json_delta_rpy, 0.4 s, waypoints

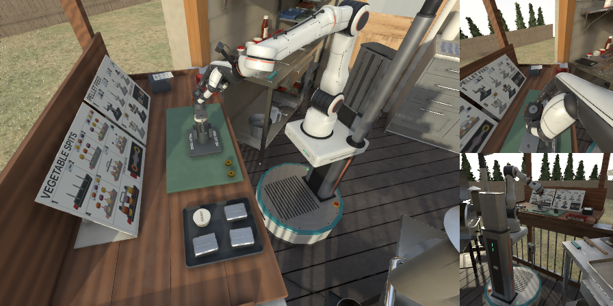R 664 -49 1204, 65 -10 -75, -17 -99 -1, 27, tips 21 33 176, 21 97 177, 9 64 89, -14 61 79, -31 60 72. Base. Camera 819 696 1649, -25 -66 -71, -94 35 0

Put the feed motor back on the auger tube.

{"arm": {"position": {"x": -0.5, "y": 0.9, "z": -14.9}, "rotation": {"roll": 0.1, "pitch": -0.2, "yaw": 0.0}, "grip": 0.08, "thumb": {"thumb_x": 5.2, "thumb_y": 37.0, "thumb_z": -11.1}, "index": {"index_x": 6.0, "index_y": -33.6, "index_z": -11.2}, "middle": {"middle_x": 0.0, "middle_y": 0.1, "middle_z": 0.0}, "ring": {"ring_x": -0.5, "ring_y": -0.2, "ring_z": 0.4}, "little": {"little_x": 0.6, "little_y": 0.0, "little_z": 0.0}}, "base": {"forward": -0.1, "left": -0.1, "turn_left": 0.0}}
